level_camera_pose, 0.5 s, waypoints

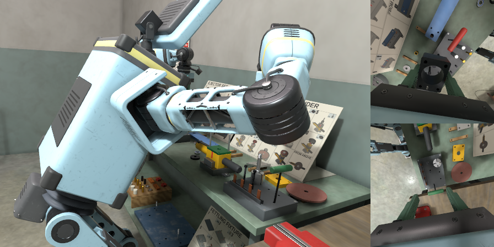R 247 149 738, 0 100 -1, 88 1 48, 68. L -2 205 1393, -1 100 1, -68 0 -73, 58. Base. Camera 407, 2 24 97, 100 -7 0
R562537435500600499588501548068 L499551598499600501432500427058 B500500500

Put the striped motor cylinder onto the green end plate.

R562537434500600499588501548068 L506551579499600500448500415048 B501499500
